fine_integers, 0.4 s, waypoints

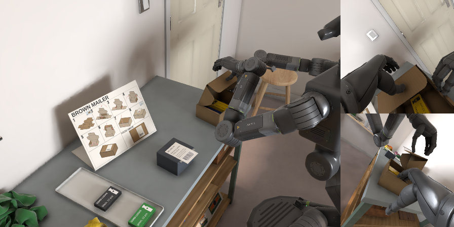R 532 -44 841, -5 49 -87, -10 87 49, 96, tips 15 -13 123, 21 102 125, 4 105 126, -12 107 121, -28 103 103. L 538 89 997, 49 -1 -87, -87 1 -49, 50, tips 15 -14 124, 21 -79 125, 4 -79 126, -12 -80 122, -28 -82 109. Base. Camera -430 1224 1831, 62 -52 -59, -64 -77 0
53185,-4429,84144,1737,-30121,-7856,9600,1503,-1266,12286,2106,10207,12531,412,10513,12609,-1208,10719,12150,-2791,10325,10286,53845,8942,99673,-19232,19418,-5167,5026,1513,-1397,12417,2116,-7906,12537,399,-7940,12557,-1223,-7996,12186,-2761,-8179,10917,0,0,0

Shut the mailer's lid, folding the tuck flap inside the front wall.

53119,-4589,83508,1536,-30194,-7459,8616,1507,-1266,12294,2012,9202,12740,415,10551,12663,-1186,10830,12171,-2828,10447,10177,53932,8910,98676,-20021,20251,-3930,5407,1424,-1064,12433,2114,-7935,12523,415,-7877,12464,-1224,-7981,12184,-2712,-8218,10932,-5,20,2
